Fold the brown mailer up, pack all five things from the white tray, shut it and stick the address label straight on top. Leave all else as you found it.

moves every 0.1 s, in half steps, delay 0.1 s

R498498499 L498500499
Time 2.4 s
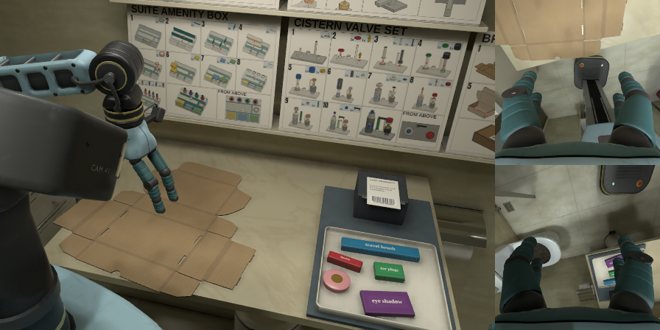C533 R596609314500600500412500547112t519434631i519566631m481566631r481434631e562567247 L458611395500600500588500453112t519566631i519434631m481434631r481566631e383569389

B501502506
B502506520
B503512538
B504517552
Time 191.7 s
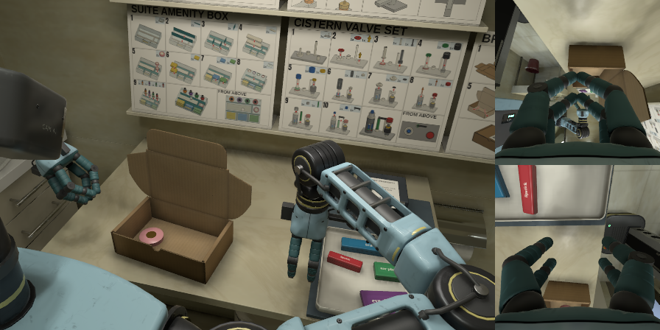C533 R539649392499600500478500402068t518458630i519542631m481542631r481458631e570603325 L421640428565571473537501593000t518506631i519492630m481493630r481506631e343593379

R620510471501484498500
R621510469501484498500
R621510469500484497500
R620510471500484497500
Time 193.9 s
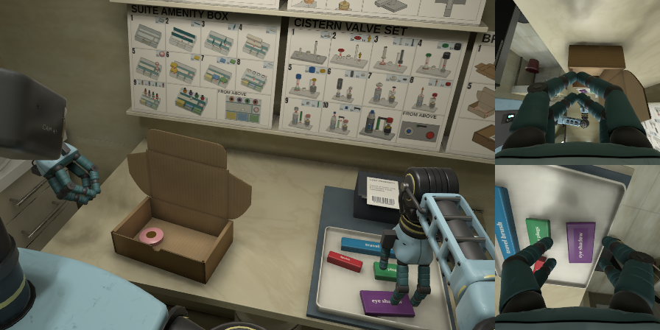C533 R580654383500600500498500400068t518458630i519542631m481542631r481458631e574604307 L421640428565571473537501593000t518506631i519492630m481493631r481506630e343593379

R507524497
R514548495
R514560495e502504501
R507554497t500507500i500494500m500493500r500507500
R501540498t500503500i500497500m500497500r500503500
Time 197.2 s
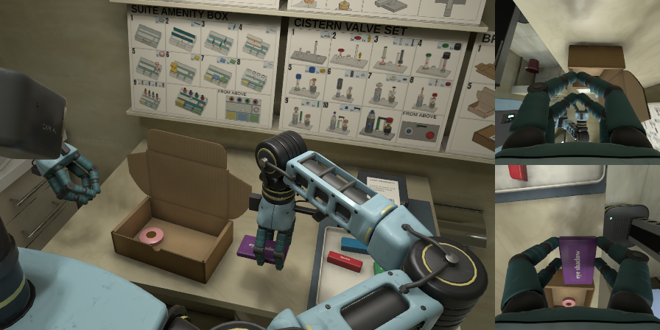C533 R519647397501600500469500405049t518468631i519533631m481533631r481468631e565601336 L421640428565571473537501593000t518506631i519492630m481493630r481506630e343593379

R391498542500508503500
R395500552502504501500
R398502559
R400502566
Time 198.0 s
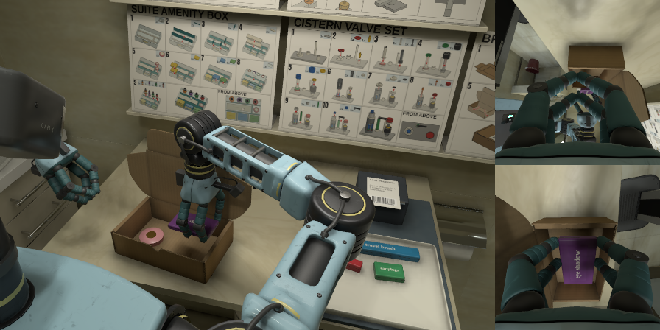C533 R483648415501600499463499407049t518468631i519533631m481533631r481468631e539600363 L421640428565571473537501593000t518506631i519492630m481493630r481506630e343592379

hold
hold
hold
hold
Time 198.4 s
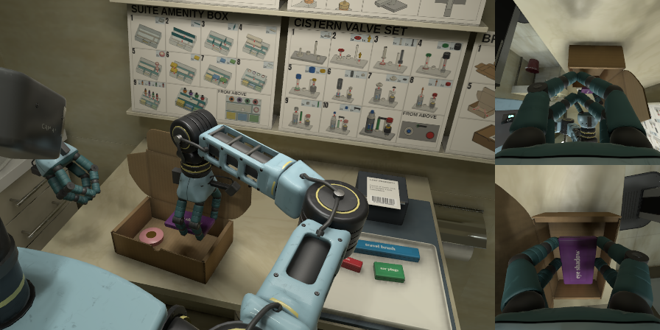C533 R482648416500600500463500407049t518468631i519533631m481533631r481468631e538600363 L421640428565571473537501593000t518506631i519492630m481493630r481506630e343592379

hold
R504500498
hold
hold
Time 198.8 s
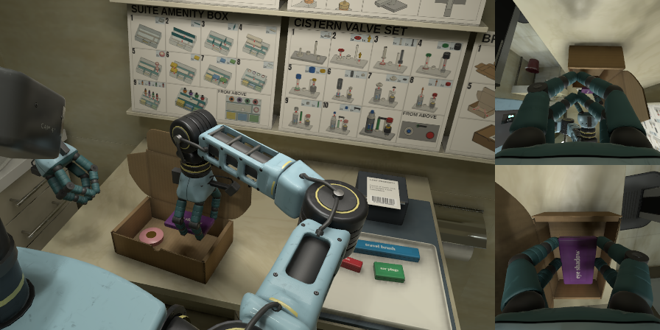C533 R482648416500600500463500407049t518468631i519533631m481533631r481468631e538600363 L421640428565571473537501593000t518506631i519492630m481493630r481506630e343593379

hold
R501526498
R500554497
R502576497
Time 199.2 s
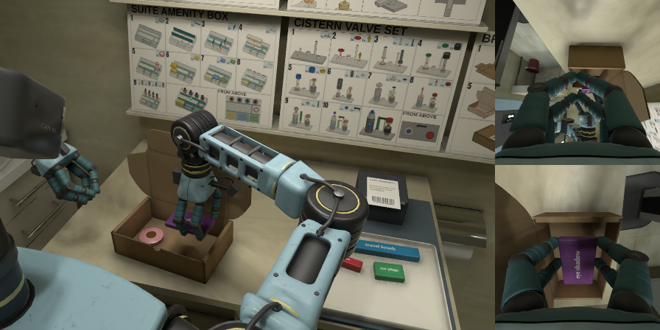C533 R482649416500600500463500407049t518468631i519533631m481533631r481468631e538601363 L421640428565571473537501593000t518506631i519492630m481493630r481506630e343593379

R501580496
R502574497
R501560496
R501542498
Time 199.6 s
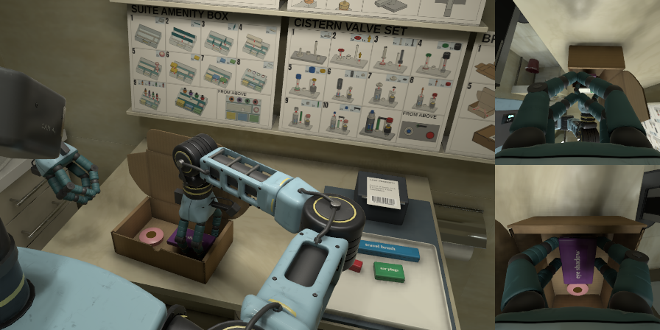C533 R483662416500600500463500407049t518468631i519533631m481533631r481468631e538607363 L421640428565571473537501593000t518506631i519492630m481493630r481506630e343593379

R501526498
hold
R501506496t500509498i500486497m500485497r500515497
Rt500503499i500495499m500495499r500505499
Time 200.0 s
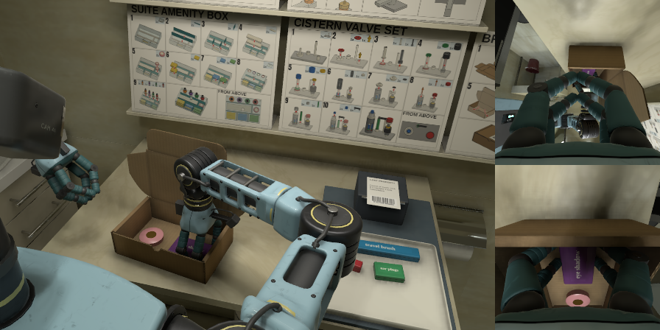C533 R482669416500600500463500407049t518468631i519533631m481533631r481468631e538609363 L421640428565571473537501593000t518506631i519492630m481493630r481506630e343593379

Rt500499500i500501500m500501500r500499500
Rt500497500i500503500m500503500r500497500
R501498498t500495500i500505500m500505500r500495500
Rt500493500i500506500m500506500r500493500
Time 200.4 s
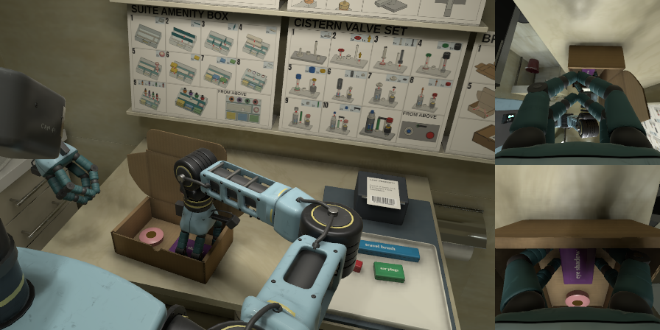C533 R482669416500600500463500407054t518465630i519536631m481536631r481465631e538610363 L421640428565571473537501593000t518506631i519492630m481493630r481506630e343593379

Rt500495500i500504500m500504500r500495500
hold
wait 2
R502494497
R502470497
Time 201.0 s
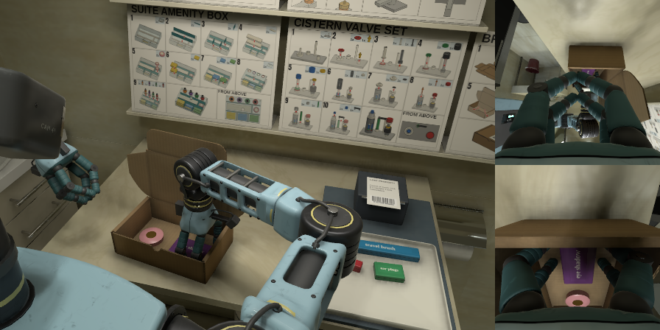C533 R482669416500600500463500407064t518459630i519540631m481540631r481460631e538609363 L421640428565571473537501593000t518506631i519492630m481493630r481506630e343593379

R502440497
R501414498
R505402496t500507500i500494500m500494500r500506500
R518412486t500513500i500488500m500488500r500512500
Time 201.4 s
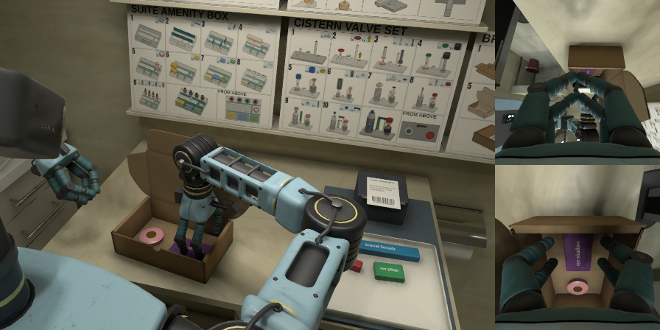C533 R483658416500600500463500407064t518460630i519540631m481540631r481460631e538606363 L421640428565571473537501593000t518506631i519492630m481493630r481506630e343593379

R536430471t500513500i500488500m500488500r500512500
R562458456t500502500i500497500m500497500r500503500
R582480441t500505500i500491499m500491499r500509499e574492445
R596494439t500501500i500498500m500498500r500502500e581498433
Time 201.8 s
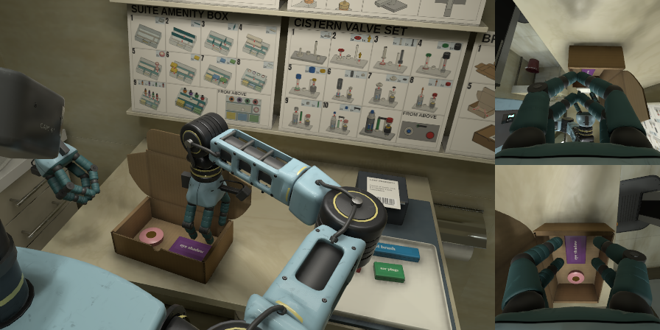C533 R489647411500600501463501407043t518471631i519530631m481530631r481470631e544601360 L421640428565571473537501593000t518506631i519492630m481493630r481506630e343593379

R601500442t500506499i500491498m500491498r500509498e577500428
R606504456t500499500i500500501m500500501r500500501
R610508471497502500500t500504500i500493499m500493499r500507499
R613512488498504499500t500500501i500502501m500502501r500498501
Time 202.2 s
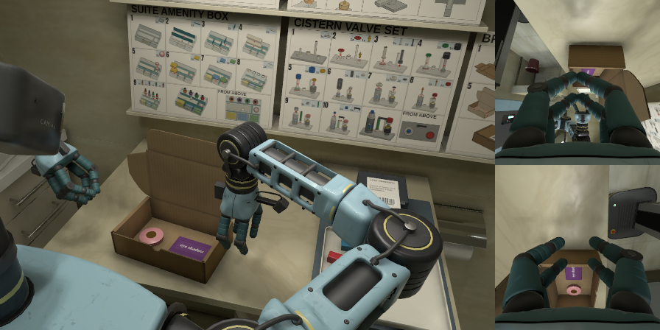C533 R507647402500600501463501407034t518474630i519524630m481525630r481476631e557600347 L421640428565571473537501593000t518506631i519492630m481493630r481506630e343592379

R616512500498504499500
R619512510498504499500
R618512514
R618514514500504497500
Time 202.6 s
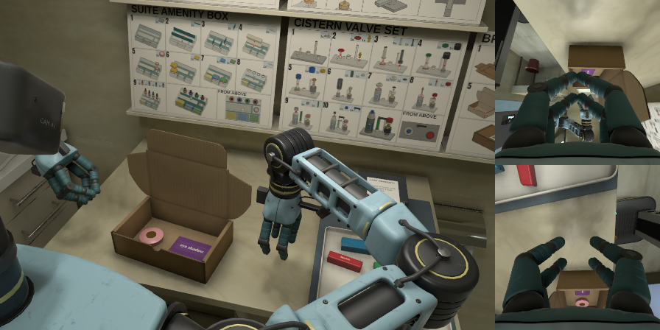C533 R527649403499600500461500408034t518475631i519525631m481525631r481475631e565602337 L421640428565571473537501593000t518506631i519492630m481493630r481506630e343592379

R618514514501504498500
R618514514501504498500
R615512515501504498500
R605510512
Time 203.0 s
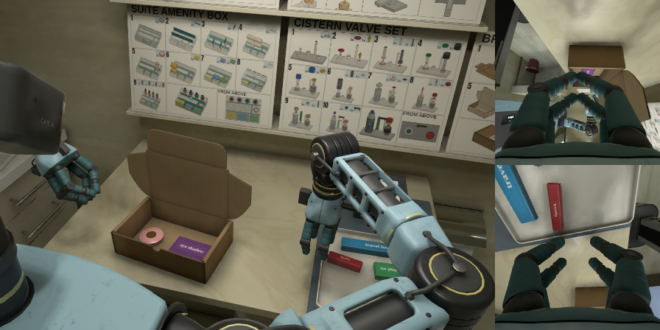C533 R548652406499600500459499409035t518475631i519526631m481526631r481474631e567603332 L421640428565571473537501593000t518506631i519492630m481493630r481506630e343592379

R589510510
R557508507501502498500
R528506503
hold
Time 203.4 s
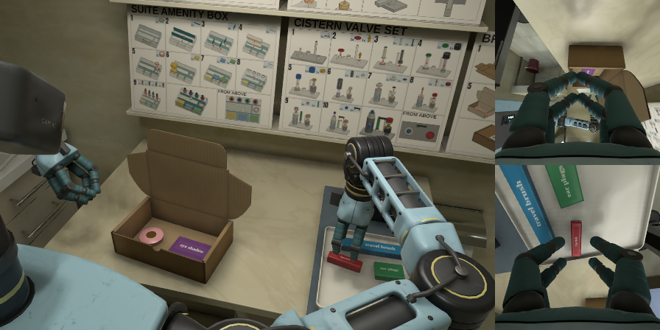C533 R562653408499600500458499409035t518475631i519526631m481526631r481474631e568603331 L421640428565571473537501593000t518506631i519492630m481493630r481506630e343592379

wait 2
R498500499
hold
R497500498
hold
